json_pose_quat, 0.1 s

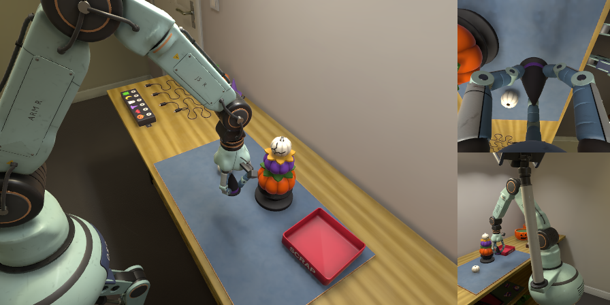R 435 -58 138, 0 0 -100, -89 45 0, 30, tips 0 -23 146, 20 11 146, -20 11 146. Base. Camera 147 -530 746, 38 65 -66, 86 -51 -1
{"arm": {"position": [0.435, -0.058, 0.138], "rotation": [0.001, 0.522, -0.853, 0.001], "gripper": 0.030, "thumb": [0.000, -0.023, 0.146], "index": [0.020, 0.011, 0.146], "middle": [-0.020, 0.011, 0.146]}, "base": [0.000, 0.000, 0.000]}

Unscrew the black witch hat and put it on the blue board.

{"arm": {"position": [0.434, -0.058, 0.090], "rotation": [0.001, 0.515, -0.857, 0.001], "gripper": 0.016, "thumb": [0.000, -0.010, 0.140], "index": [0.002, 0.004, 0.138], "middle": [-0.001, 0.000, 0.136]}}
